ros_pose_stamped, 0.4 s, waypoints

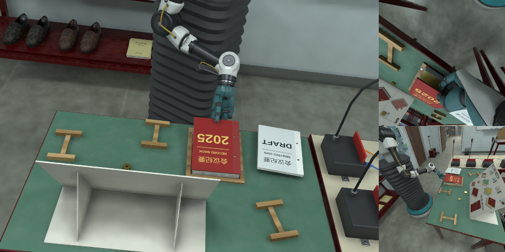R 341 -492 59, 44 -90 -6, -3 5 -100, 0, tips 16 43 121, 24 55 124, 6 56 123, -10 43 56, -22 42 51. Base. Camera 756 -1523 991, -34 67 -66, 84 53 11
pose: {position: {x: 0.3410, y: -0.4917, z: 0.0587}, orientation: {x: -0.166, y: 0.708, z: -0.669, w: 0.153}}
gripper: {position: 0.0000}
thumb: {thumb_x: 0.0165, thumb_y: 0.0427, thumb_z: 0.1214}
index: {index_x: 0.0240, index_y: 0.0555, index_z: 0.1237}
middle: {middle_x: 0.0061, middle_y: 0.0558, middle_z: 0.1232}
ring: {ring_x: -0.0100, ring_y: 0.0432, ring_z: 0.0557}
little: {little_x: -0.0219, little_y: 0.0419, little_z: 0.0512}
base: {forward: 0.0000, left: 0.0000, turn_left: 0.000}

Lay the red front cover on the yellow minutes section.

pose: {position: {x: 0.3413, y: -0.4936, z: 0.0535}, orientation: {x: -0.191, y: 0.786, z: -0.574, w: 0.127}}
thumb: {thumb_x: 0.0205, thumb_y: 0.0767, thumb_z: 0.0994}
index: {index_x: 0.0199, index_y: 0.0373, index_z: 0.1151}
middle: {middle_x: 0.0053, middle_y: 0.0447, middle_z: 0.1180}
ring: {ring_x: -0.0101, ring_y: 0.0434, ring_z: 0.0553}
little: {little_x: -0.0213, little_y: 0.0412, little_z: 0.0516}
base: {forward: 0.0000, left: 0.0001, turn_left: 0.001}
